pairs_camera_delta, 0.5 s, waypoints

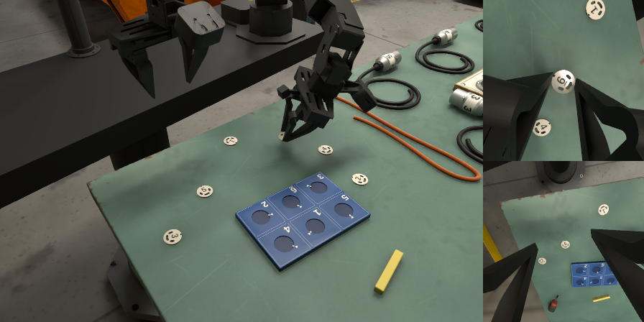R -110 -121 555, 0 73 69, 74 -46 49, 66. L 90 -55 678, -35 69 64, -1 -68 73, 27. Camera 444, -2 -75 -66

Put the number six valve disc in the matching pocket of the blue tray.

R: position x=+0 y=+0 z=+0 | L: position x=+0 y=+60 z=-86 rotation rx=-8.9 ry=-41.2 rz=-31.9 grip=-3
